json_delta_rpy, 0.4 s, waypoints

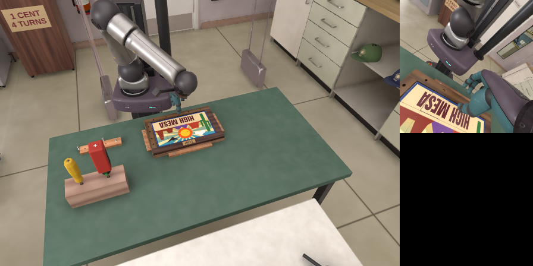R 267 213 920, -3 -1 -100, -96 -28 3, 34, tips 15 20 125, 23 76 127, 6 63 122, -10 41 66, -21 39 59. Base. Camera 1136 291 1675, -69 1 -73, 2 100 0

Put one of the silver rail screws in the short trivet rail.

{"arm": {"grip": 0.74, "thumb": {"thumb_x": -0.2, "thumb_y": -32.0, "thumb_z": -2.5}, "index": {"index_x": -7.1, "index_y": 30.1, "index_z": -3.4}, "middle": {"middle_x": 0.7, "middle_y": -20.0, "middle_z": -44.1}, "ring": {"ring_x": 0.0, "ring_y": 0.0, "ring_z": -0.7}, "little": {"little_x": 0.7, "little_y": 0.1, "little_z": -0.5}}, "base": {"forward": 0.0, "left": 0.2, "turn_left": 0.0}}
